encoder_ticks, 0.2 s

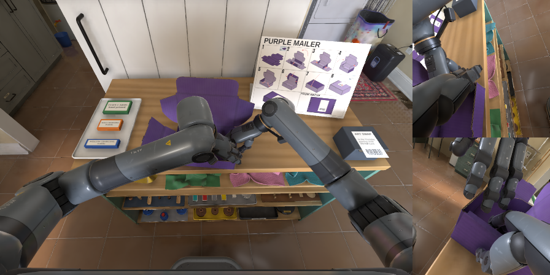R joints 25 34 -27 95 77 -82 -54, 510 -122 865, -11 3 -99, 1 100 3, 3, tips 19 53 117, 26 73 114, 6 72 111, -15 70 109. L joints 37 31 -55 125 45 -92 20, 407 -17 956, -16 27 -95, -49 82 31, 28, tips 58 -103 74, 33 -142 96, 6 -152 102, -22 -144 97. Torso joints 718. Base. Head 0 53. Camera 124 0 1465, 61 0 -80, 0 -100 0
2328,2437,1736,3131,2926,1114,1438,3,19,53,117,26,73,114,6,72,111,-15,70,109,2464,2406,1426,3468,2557,1001,2278,28,58,-103,74,33,-142,96,6,-152,102,-22,-144,97,718,0,0,2048,2048,2647

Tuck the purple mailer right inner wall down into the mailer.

2326,2437,1735,3130,2925,1118,1435,0,22,79,97,25,64,112,6,61,106,-14,63,107,2464,2419,1431,3453,2578,1026,2222,28,59,-103,74,34,-142,96,6,-152,102,-22,-145,97,717,0,0,2048,2047,2647
